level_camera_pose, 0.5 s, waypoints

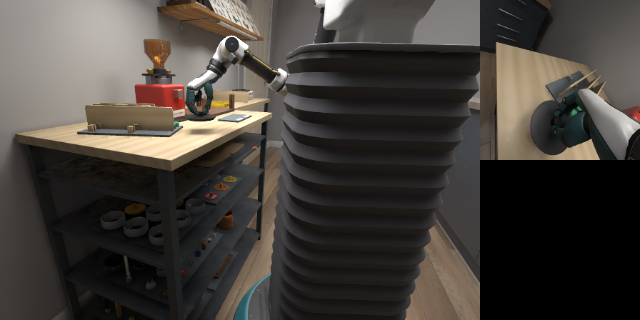R -135 115 855, 0 100 0, -92 0 -39, 14, tips 15 31 124, 24 61 125, 6 60 125, -9 40 61, -20 39 55. Base. Camera 1025, 1 32 95, 100 -2 0
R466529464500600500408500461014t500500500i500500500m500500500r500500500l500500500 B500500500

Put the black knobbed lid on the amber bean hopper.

R466496464500600500408500461000t502519494i498490497m500491496r499500497l499501497
